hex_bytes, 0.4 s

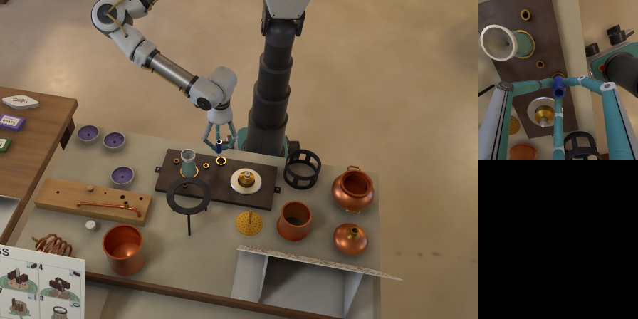R 2 1258 1037, 0 100 0, 79 0 61, 18, tips 0 -15 199, 14 8 199, -13 9 199. Base. Camera 1365, 4 79 61, 100 -6 0

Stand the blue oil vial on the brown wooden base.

7E780D801800800800FB08008008007E78177FF800800800800800800
